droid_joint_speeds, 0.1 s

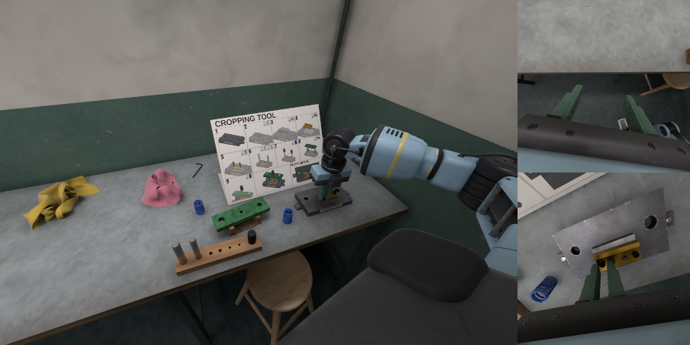R joints 77 73 -58 96 -101 86 41, 461 -482 61, -1 0 -100, -35 -94 0, 13. L joints 60 74 -35 127 -108 73 20, 461 330 146, 42 -20 -89, -44 -90 0, 68. Torso joints 425. Base. Head -32 39. Camera 177 -45 545, 66 -41 -63, -53 -85 0

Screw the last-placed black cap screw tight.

[0.21, 0.05, -0.30, -0.01, 0.06, -0.10, -1.77, 0.79, -0.02, 0.00, -0.01, 0.00, -0.01, -0.01, 0.00, 0.38, 0.005, 0.000, 0.000, 0.00, 0.00, 0.00]
